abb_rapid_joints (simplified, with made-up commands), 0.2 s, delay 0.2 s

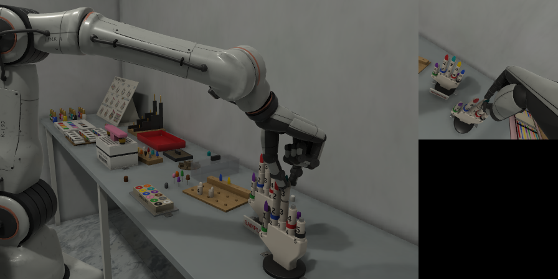R joints 65 0 103 21 53 -67, 403 -462 217, 11 -4 -99, 86 -49 11, 0, tips 21 54 175, 23 82 177, 10 64 89, -15 61 80, -31 60 72. Torso joints 354. Base. Camera -328 -705 508, 82 50 -26, 53 -85 2
MoveAbsJ [64.9,0.0,103.4,21.5,52.7,-67.1], v10, fine, tool0;
g_MoveTo 0.0;
Set_thumb [20.5,53.6,175.2];
Set_index [22.6,82.0,177.1];
Set_middle [9.6,63.8,89.3];
Set_ring [-14.7,61.0,79.5];
Set_little [-31.4,59.6,72.1];
Set_torso [353.7];
Set_base [0.0,0.0,0.0];

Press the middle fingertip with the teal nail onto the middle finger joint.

MoveAbsJ [64.9,0.5,104.9,22.6,51.2,-67.9], v50, fine, tool0;
g_MoveTo 0.3;
Set_thumb [23.0,69.5,169.6];
Set_index [25.3,65.2,171.2];
Set_middle [9.4,63.4,89.8];
Set_ring [-14.2,60.8,78.9];
Set_little [-30.8,59.5,72.1];
Set_base [-0.1,0.1,0.0];
